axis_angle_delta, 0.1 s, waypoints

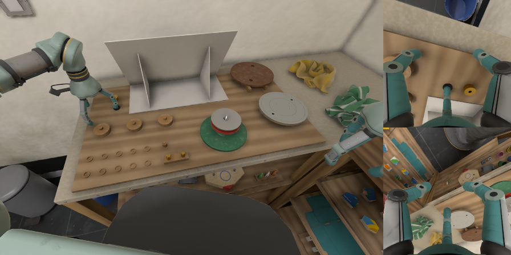R 325 -296 1048, 0 0 -100, 66 75 0, 72, tips 0 -43 146, 38 22 146, -38 22 146. L 520 445 892, -3 5 -100, 42 91 3, 114, tips 0 64 147, 55 -32 147, -58 -34 146. Base. Head 8 50. Camera 101 10 1357, 63 9 -77, 14 -99 0

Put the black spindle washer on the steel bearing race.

right position: 0.0 0.0 0.0; rotation: 0.95 -0.29 -0.13 0.3; gripper: 7.2; thumb: 0.0 0.0 0.0; index: 0.0 0.0 0.0; middle: 0.0 0.0 0.0
left position: -1.8 1.4 -0.2; rotation: 0.41 0.48 0.78 1.1; gripper: 9.8; thumb: 0.0 -0.1 0.0; index: 0.0 0.0 0.0; middle: 0.8 0.4 0.2
base: 0.0 0.0 0.0
head: -0.7 -0.1
